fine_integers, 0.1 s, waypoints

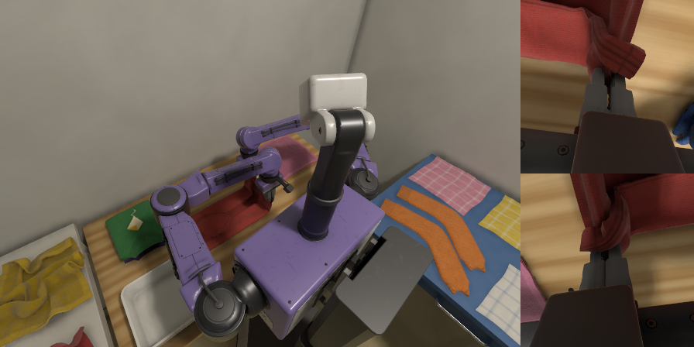R 469 -160 86, 2 0 -100, 9 100 0, 5. L 331 -147 86, 0 -6 -100, -9 -99 6, 7. Base. Camera -85 285 865, 50 -46 -73, -67 -75 1
46936,-15999,8642,1344,31165,-35,490,33122,-14661,8645,30793,-1369,17,728,0,0,0

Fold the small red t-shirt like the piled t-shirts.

47055,-13754,10774,1270,31433,22,0,33326,-12435,10747,31445,-1256,-29,589,-1,0,-13
